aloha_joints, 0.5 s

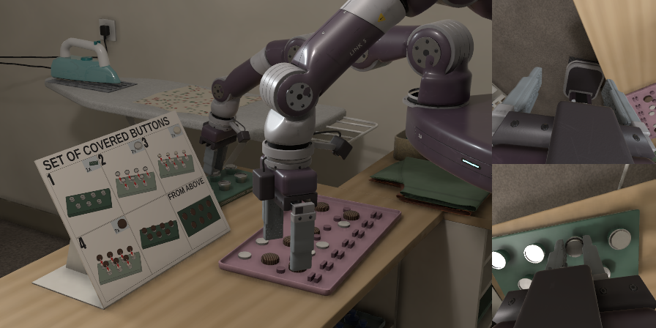R joints 60 95 -5 32 1 44 -4, 373 -720 835, 12 -19 -97, -83 -56 1, 28. L joints 0 35 22 73 0 50 0, 535 190 1040, 0 0 -100, 0 -100 0, 94. Torso joints 799. Base. Camera 910 1104 1503, -31 -89 -33, -95 33 0
[0.007, 0.613, 0.378, 1.274, 0.001, 0.876, -0.008, 1.00, 1.042, 1.663, -0.083, 0.563, 0.016, 0.764, -0.076, 0.29, 0.799, 0.000, 0.000, 0.000]

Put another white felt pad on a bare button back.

[0.007, 0.614, 0.378, 1.273, 0.001, 0.877, -0.008, 1.00, 1.044, 1.685, -0.091, 0.541, 0.019, 0.771, -0.079, 0.43, 0.799, 0.000, 0.000, 0.000]
